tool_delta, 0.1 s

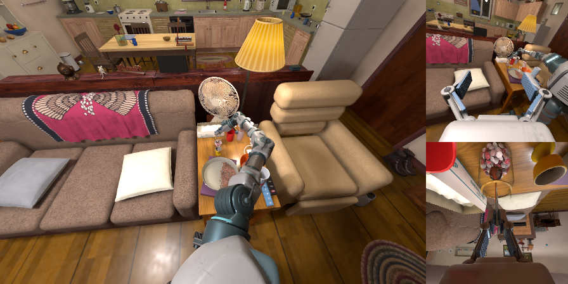R 29 784 742, -68 73 5, -8 -1 -100, 8. L -478 383 -129, 25 7 97, 96 -17 -24, 96. Base. Head -72 50. Camera 915, 0 77 64, 100 0 0

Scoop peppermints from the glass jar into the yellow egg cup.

R501500507500518500492 L500500500500500500500 B500500500 E501500
